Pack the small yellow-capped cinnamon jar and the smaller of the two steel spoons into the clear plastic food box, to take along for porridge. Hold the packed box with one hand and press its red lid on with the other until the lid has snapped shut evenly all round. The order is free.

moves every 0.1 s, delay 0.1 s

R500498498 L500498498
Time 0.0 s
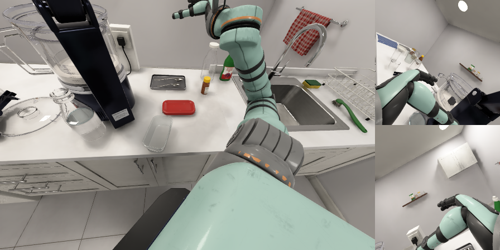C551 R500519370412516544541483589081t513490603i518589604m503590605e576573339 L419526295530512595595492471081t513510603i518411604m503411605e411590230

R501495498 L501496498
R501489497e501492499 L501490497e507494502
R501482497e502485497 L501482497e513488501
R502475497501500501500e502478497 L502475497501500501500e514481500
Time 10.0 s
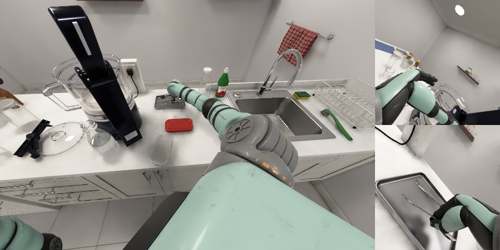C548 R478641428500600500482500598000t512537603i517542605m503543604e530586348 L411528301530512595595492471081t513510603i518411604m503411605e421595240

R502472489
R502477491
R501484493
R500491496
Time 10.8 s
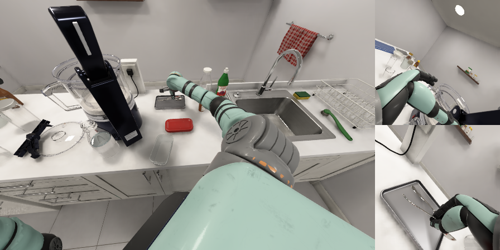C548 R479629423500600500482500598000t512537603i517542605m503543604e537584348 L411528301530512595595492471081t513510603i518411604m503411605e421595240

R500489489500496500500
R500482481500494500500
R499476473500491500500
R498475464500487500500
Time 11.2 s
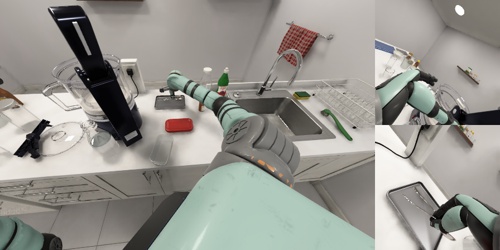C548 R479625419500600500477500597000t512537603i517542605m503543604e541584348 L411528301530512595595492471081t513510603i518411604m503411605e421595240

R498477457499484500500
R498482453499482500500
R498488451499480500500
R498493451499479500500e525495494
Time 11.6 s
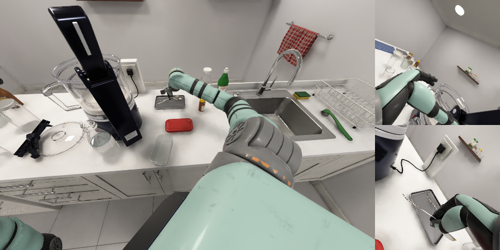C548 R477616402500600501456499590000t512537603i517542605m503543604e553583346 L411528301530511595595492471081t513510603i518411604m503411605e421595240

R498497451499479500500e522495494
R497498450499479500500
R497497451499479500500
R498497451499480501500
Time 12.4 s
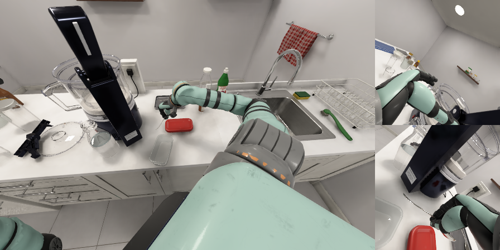C548 R475614360499600501412498547000t512537603i517542605m503543604e569581341 L411528301530512595595492471081t513510603i518411604m503411605e421595240

R498513454499482500500e502515491
R498518459499484500500
R498519466500488500500
R499514476500492500500
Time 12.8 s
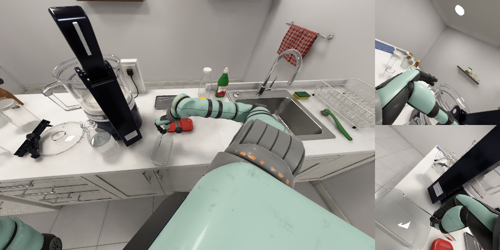C548 R474620341499600501402499522000t512537603i517542605m503543604e570586338 L411528301530512595595492471081t513510603i518411604m503411605e421595240

R500508485499495500500
R500504492
hold
hold
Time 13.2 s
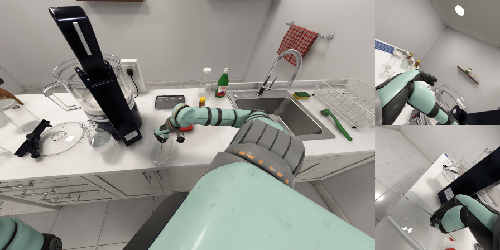C548 R474625334499600500401499514000t511537603i517542605m503543604e570589335 L411528301530512595595492471081t513510603i518411604m503411605e421595240

hold
R500498499
Rt503510496
R500498500
hold
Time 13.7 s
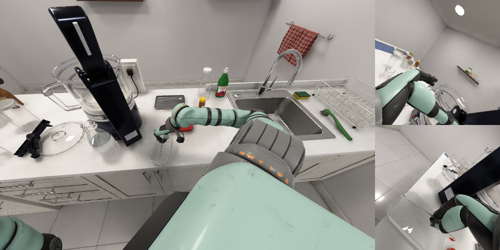C548 R474625334499600500401499514000t511537603i517542605m503543604e570590335 L411528301530512595595492471081t513510603i518411604m503411605e421595240

hold
hold
R500501499498499501500
R499504500495499501500
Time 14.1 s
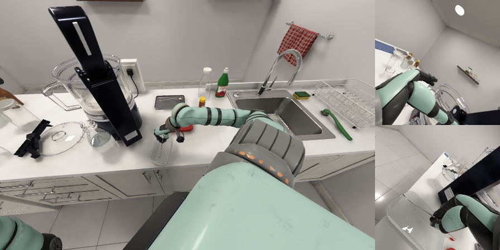C548 R474625335498600499401499513000t511537603i517542605m503543604e570589335 L411528301530512595595492471081t513510603i518411604m503411605e421595240

R499508502491500501500
R499512503487500502500
R500517502490500502500
R500521500495500501500
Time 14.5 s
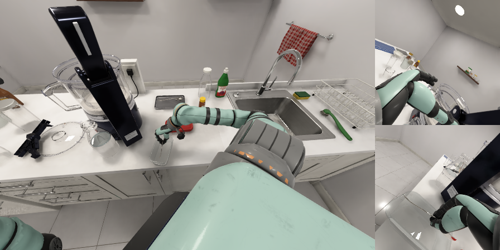C548 R473630336496599484401498513000t511537603i517542605m503543604e571590335 L411528301530512595595492471081t513510603i518411604m503411605e421595240

R500522499
R500519498
R501515498500500500500e499511492
R501511499
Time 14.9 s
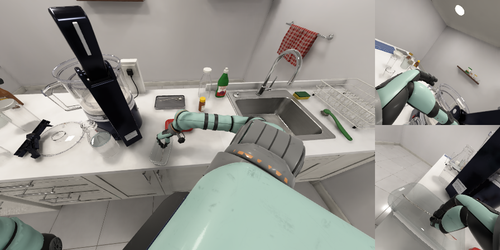C548 R473640335496598481401498513000t511537603i517542605m503543604e570595331 L411528301530512595595492471081t513510603i518411604m503411605e421595240

R500506499
R500503499
hold
hold
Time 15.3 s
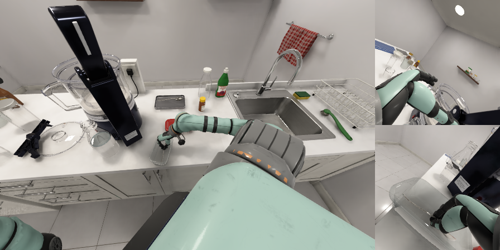C548 R473643336496598481401498513000t511537603i517542605m503543604e570597329 L411528301530512595595492471081t513510603i518411604m503411605e421595240

hold
Rt503508497i500493497
Rt502500499i500500499m500503500
Rt502492501i501507500m500508501
Rt501489501i500510500m500509501
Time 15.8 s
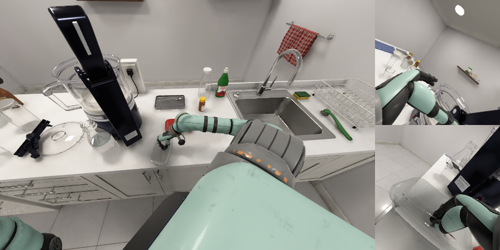C548 R473643336496598481401498513000t511536603i517543605m503544604e570597329 L411528301530512595595492471081t513510603i518411604m503411605e421595240

hold
Rt500494501
Rt500495501
Rt500496501m500505502
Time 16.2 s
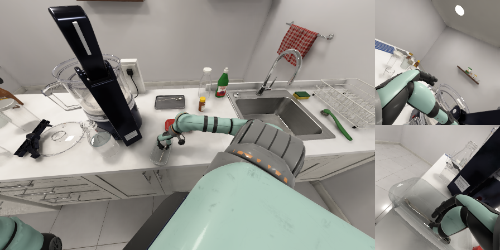C548 R473643336496598481401498513009t512529604i517552605m503549604e570597330 L411528301530511595595492471081t513510603i518411604m503411605e421595240

Rt500496501m500506502
hold
R500499498t500496500m500506501
R500498498m500506501
R500496497t501496500m500507501
R499494496
R499492495t501495501m500507501
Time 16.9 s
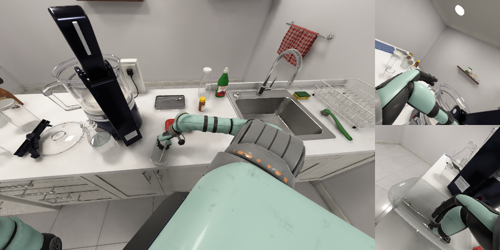C548 R473642335496598481401498513011t512528604i517552605m504551605e570597330 L411528301530512595595492471081t513510603i518411604m503411605e421595240

R500488496t500495501
R500484497
R500479498t500499500m500501500
R500476498t500507499i500498500m500496499
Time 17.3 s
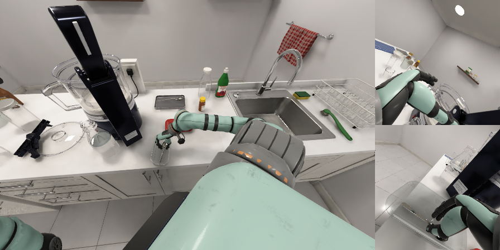C548 R473638334496598481401498513018t513524605i517552605m504557606e570595331 L411528301530512595595492471081t513510603i518411604m503411605e421595240

R500475498t501513497i500495499m500493498
R500477499t500502500i500500501m500497500
R500482499m500498500
R500489499e500497502
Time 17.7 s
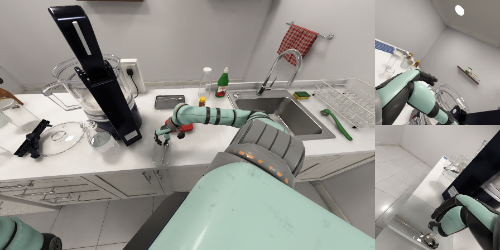C548 R473628334496598481401498513006t513532603i517550605m504552605e571589335 L411528301530512595595492471081t513510603i518411604m503411605e421595240

Ri500501500
R500498498
hold
hold
R505492506503500500500t500495500i500505500m500505500
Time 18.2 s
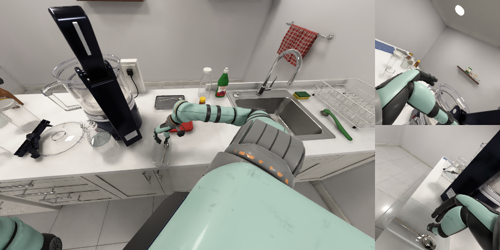C548 R473626334496598481401498513013t513527605i518552606m504552605e571588336 L411528301530512595595492471081t513510603i518411604m503411605e421595240

R512484515506501499500t500489500i500511500m500511500
R520477525510502497500t500484500i500515500m500516500
R528474535514503496500t500482500i500518500m500518500e521467502
R533480542517504496500t500481500i500518500m500518500e523472495
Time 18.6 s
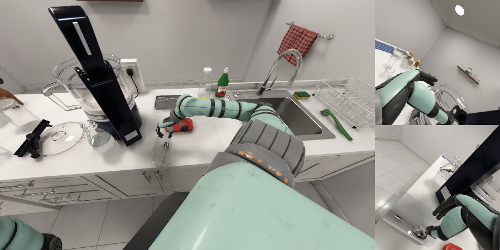C548 R478620341497599490401499514030t513518605i518561606m504561605e575581337 L411528301530512595595492471081t513510603i518411604m503411605e421595240

R535489545520504495500m500512500e522478491
R536495546521504494500e520487488
R536498547521505494500e519496485
R536499547522505494500e514502485
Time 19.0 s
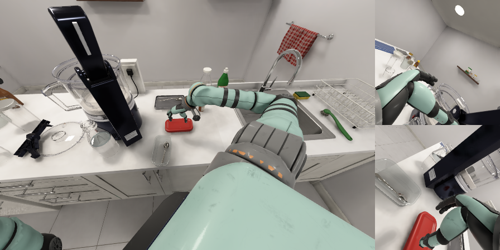C548 R493614362504598517402501520065t513500605i518579606m504578605e585571334 L411528301530511595595492471081t513510603i518411604m503411605e421595240

R536500547522505494500e513507484
R536501547522505494500e510511485
R537501547522505494500e507514485
R535501545521505494500e504516487
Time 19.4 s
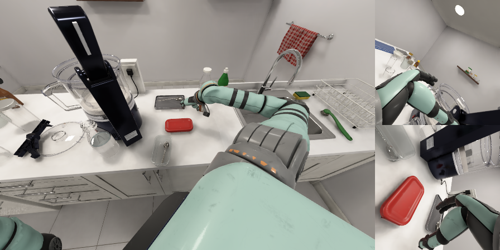C548 R509614384514587546404501527067t513499605i518579606m504579605e591573327 L411528301530512595595492471081t513510603i518411604m503411605e421595240

R532500541519504494500e502516489
R524500530514503496500
R515500518509502498500
R507500507505501499500
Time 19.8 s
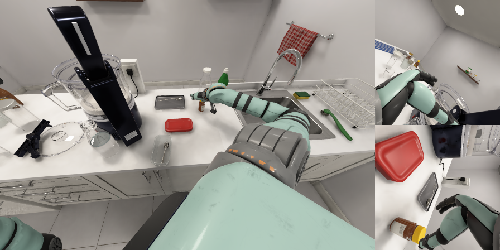C548 R522614402523572566405501533067t513499605i518579606m504579605e592578323 L411528301530512595595492471081t513510603i518411604m503411605e420595240

R502499501
R500498499501501499500
hold
hold
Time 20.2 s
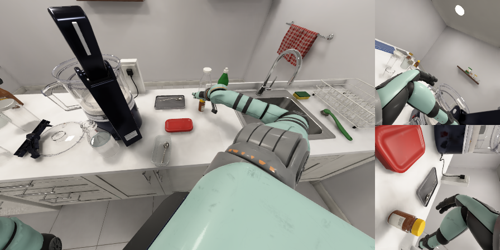C548 R524615405525568569406500534067t513499605i518579606m504579605e592580322 L411528301530512595595492471081t513510603i518411604m503411605e421595240

R501503502
R502509506500500501500
R504514510
R505518514
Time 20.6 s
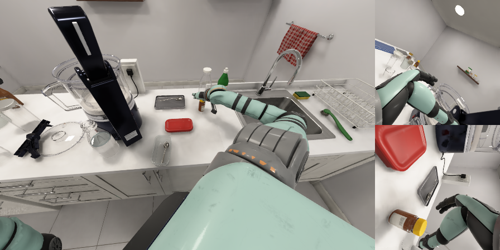C548 R525617407525568569406500534067t513499605i518579606m504579605e591581322 L411528301530512595595492471081t513510603i518411604m503411605e421595240

R505517515
R505513513
R504508508
R502504504
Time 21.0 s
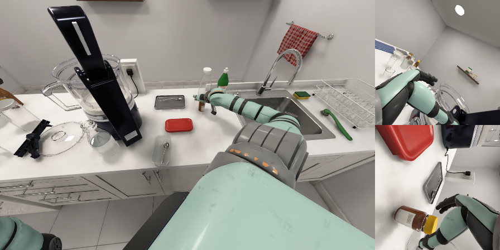C548 R527625413525569569406500534067t513499605i518579606m504579605e588583324 L411528301530512595595492471081t513510603i518411604m503411605e421595240

R501501501
hold
hold
hold
hold
